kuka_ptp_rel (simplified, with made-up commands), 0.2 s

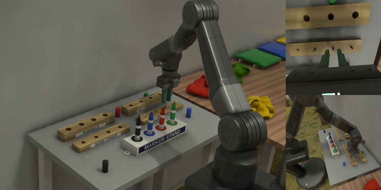R joints 20 55 71 0 54 -20, 589 -259 67, 0 0 -100, 1 -100 0, 22. Torso joints 492. Base. Camera -517 1135 960, 60 -67 -44, -72 -69 8

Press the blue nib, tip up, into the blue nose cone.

; hold
